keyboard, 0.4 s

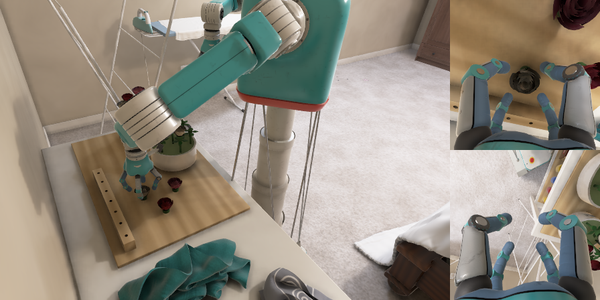R -38 455 1183, 0 100 0, -99 0 -11, 54, tips 0 -33 123, 34 0 123, 0 34 123, -33 0 123. L -236 666 723, 0 100 0, 99 0 13, 60, tips 0 36 123, 36 0 123, 0 -37 123, -37 0 122. Base. Camera 723, 2 58 82, 100 -4 0

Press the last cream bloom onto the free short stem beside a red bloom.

R> x1 L> f5
